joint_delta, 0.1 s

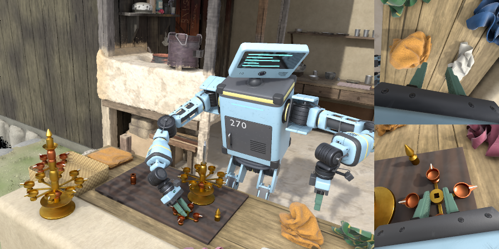R joints 85 23 -99 53 138 -53 85, 553 -78 44, -10 73 -68, 99 13 0, 29. L joints 115 75 -100 105 91 -86 -52, 435 437 237, -1 0 -100, 99 14 -1, 43. Torso joints 469. Base. Camera 1558 531 900, -80 -50 -34, -54 84 5

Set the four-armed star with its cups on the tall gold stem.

R506510500513498499506471 L500501500501500500500500 B500500500
